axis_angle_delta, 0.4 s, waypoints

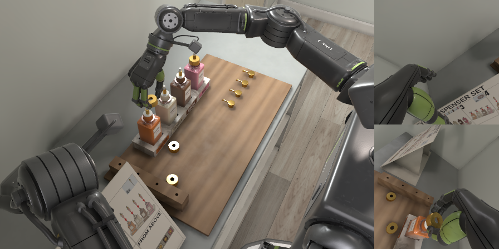R 576 -55 220, -2 0 -100, 15 99 0, 28, tips 16 27 124, 24 68 125, 6 70 125, -10 42 56, -22 42 51. L 468 355 411, 0 0 -100, -100 0 0, 96, tips 15 12 123, 21 -106 124, 4 -106 125, -13 -107 122, -28 -104 102. Base. Camera 158 455 920, 32 -54 -78, -86 -51 -1

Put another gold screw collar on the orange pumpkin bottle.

right position: 2.0 0.8 0.9; rotation: 0.00 -0.03 1.00 15.2; gripper: 1.3; thumb: 0.0 1.3 -0.3; index: -0.1 -0.5 -0.1; middle: 0.0 -0.8 -0.2; ring: 0.0 0.0 0.0; little: 0.1 -0.1 0.0
left position: -0.1 0.1 0.0; rotation: -0.99 -0.17 0.02 0.1; thumb: 0.0 0.0 0.0
base: 0.0 0.0 0.0
